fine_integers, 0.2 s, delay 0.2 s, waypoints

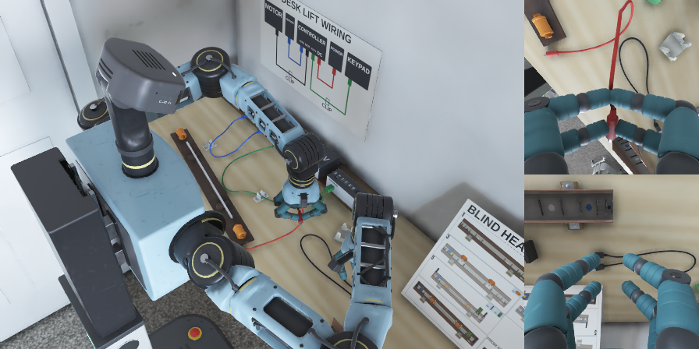R 356 -319 193, 0 0 -100, 0 100 0, 23, tips 19 -20 131, 19 20 131, -19 20 131, -19 -20 131. L 374 -102 177, 3 3 -100, 86 -51 1, 0, tips 19 5 108, 19 -7 108, -19 -10 106, -19 11 107. Base. Camera -169 -679 1142, 42 55 -72, 80 -60 0
35557,-31906,19346,31,-31414,-65,2341,1859,-1979,13118,1857,1982,13111,-1857,1995,13141,-1857,-2020,13099,37434,-10246,17668,-27207,-15494,-561,0,1858,460,10800,1857,-686,10796,-1857,-992,10641,-1857,1061,10686,0,0,0

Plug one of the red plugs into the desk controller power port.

35550,-31938,19328,37,-31393,1,2327,1859,-1928,13126,1857,1998,13160,-1857,2117,13163,-1857,-2142,13111,37876,-10224,20413,-27180,-15465,-474,48,1862,-510,9965,1857,829,9448,-1857,305,9609,-1857,-353,9560,-13,-28,2
